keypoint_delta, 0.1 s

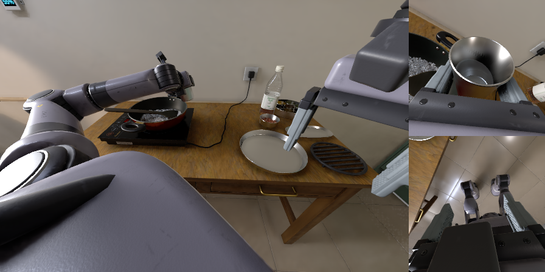R 179 143 133, 0 100 0, 67 0 -74, 94. L -91 187 598, 7 39 92, 95 -31 6, 73. Camera 1173, 0 61 79, 100 0 0

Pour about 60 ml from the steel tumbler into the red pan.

R500500500500500500500500500 L469503469498491499528509497
